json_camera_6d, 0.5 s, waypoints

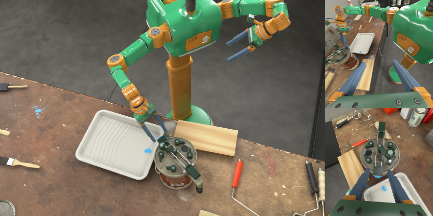R -14 109 1370, 47 74 49, -76 62 -20, 51. L 279 -234 1369, -69 38 61, 7 -81 58, 80. Camera 1492, -7 -51 -85
{"right": {"position": [-0.014, 0.109, 1.370], "rotation": [0.450, 0.277, -0.849, -0.762, 0.616, -0.203], "gripper": 0.051}, "left": {"position": [0.279, -0.234, 1.369], "rotation": [-0.718, -0.444, -0.536, 0.068, -0.811, 0.581], "gripper": 0.080}}

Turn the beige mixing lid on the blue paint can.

{"right": {"position": [0.005, 0.144, 1.402], "rotation": [0.450, 0.277, -0.849, -0.761, 0.616, -0.203], "gripper": 0.051}, "left": {"position": [0.279, -0.234, 1.369], "rotation": [-0.718, -0.445, -0.536, 0.069, -0.811, 0.581], "gripper": 0.080}}
